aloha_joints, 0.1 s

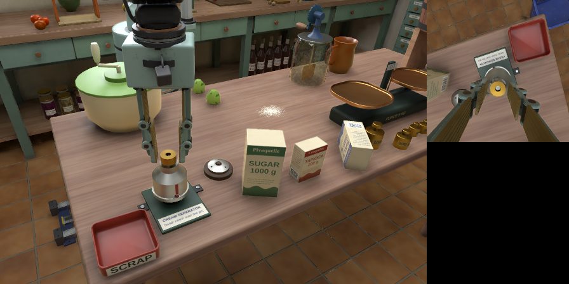R joints 16 47 83 0 51 -170, 891 -250 146, 0 0 -100, -44 -90 0, 48. Torso joints 149. Camera 1420 -435 555, -72 40 -57, 48 88 2
[0.282, 0.818, 1.441, -0.002, 0.885, -2.964, 0.27, 0.149]

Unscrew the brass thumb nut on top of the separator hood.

[0.282, 0.819, 1.442, -0.001, 0.882, -2.747, 0.27, 0.149]
